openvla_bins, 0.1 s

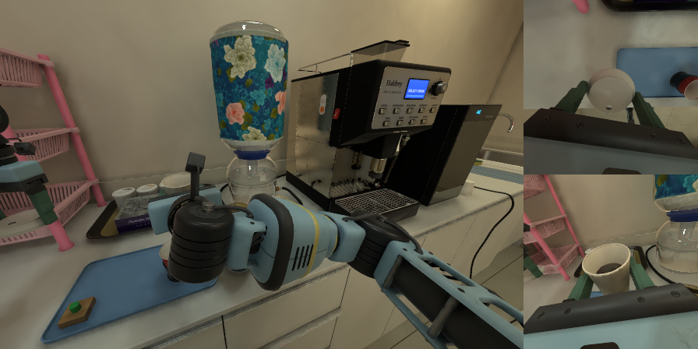R -180 38 388, -51 -20 83, 86 -19 48, 58. L -498 94 367, 0 93 37, 99 -5 12, 81. Base. Head -17 22. Camera 434, 0 -93 -38

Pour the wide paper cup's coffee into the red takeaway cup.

112 141 129 128 128 128 132 128 128 128 128 128 128 183 128 128 128 128 128
